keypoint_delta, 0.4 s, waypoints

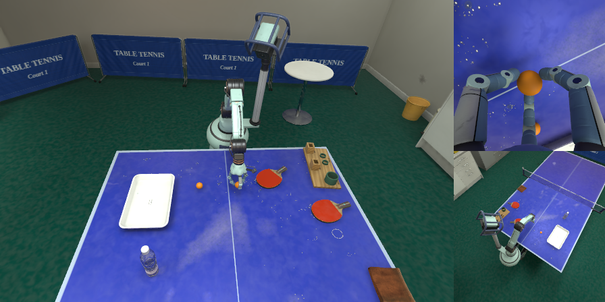R 99 1080 975, 5 98 -18, -78 -8 -63, 35, tips 0 -25 146, 22 12 146, -23 12 146. Base. Camera 1178, 2 65 76, 100 -3 0

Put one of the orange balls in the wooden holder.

R631490530501496508544500509t500501500i497499499m503499499
